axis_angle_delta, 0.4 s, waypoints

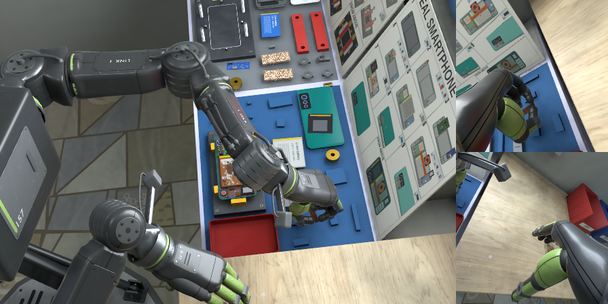R 491 -155 174, 0 0 -100, 100 0 0, 96, tips 15 -12 123, 21 106 124, 4 106 125, -13 107 122, -28 104 102. L 633 87 34, -2 -1 -100, -91 -42 2, 0, tips 18 -35 107, 19 -56 108, 7 -45 63, -10 -43 56, -22 -42 51. Base. Camera 740 -680 1264, -20 58 -79, 97 20 -9

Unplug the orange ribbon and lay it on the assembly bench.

right position: 0.0 0.0 0.1; rotation: -0.58 -0.75 0.32 0.1
left position: 1.8 -0.5 -3.6; rotation: 0.21 -0.94 0.26 1.0; gripper: 0.0; thumb: -0.1 -0.5 -0.2; index: 0.1 0.6 -0.3; middle: 0.0 0.0 0.0; ring: 0.0 0.0 0.0; little: 0.0 0.0 0.0
base: 0.0 0.0 0.0
